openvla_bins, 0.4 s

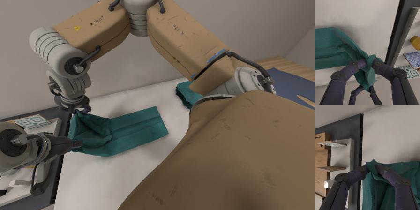R -348 29 441, -54 40 74, 82 8 56, 1, tips 0 1 145, 0 19 145. L -288 139 349, -25 33 91, -93 18 -32, 1, tips 0 10 146, 0 -7 145. Base. Head -54 49. Camera 497, 0 -65 -76

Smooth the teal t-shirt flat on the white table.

113 148 142 134 141 117 0 128 128 128 128 128 128 112 148 143 130 133 124 0 128 128 128 128 128 128 128 128 128 128 128
